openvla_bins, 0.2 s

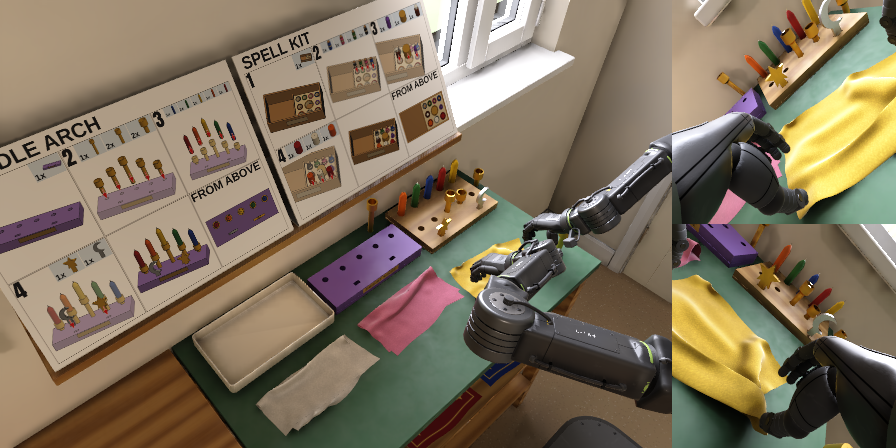R 505 53 1385, 0 70 72, -65 -55 53, 43, tips 12 12 104, 17 67 105, 3 67 105, -11 68 102, -24 70 92. L 368 137 1304, 0 69 72, 65 55 -53, 43, tips 12 -12 104, 18 -67 105, 3 -67 105, -11 -68 102, -23 -69 92. Base. Camera 1091, 0 -70 -72

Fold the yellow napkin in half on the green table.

128 128 128 128 128 128 140 128 127 128 128 129 128 128 129 128 128 129 128 128 129 128 128 128 128 128 128 128 140 128 129 128 128 127 128 128 127 128 128 127 128 128 127 128 128 128 128
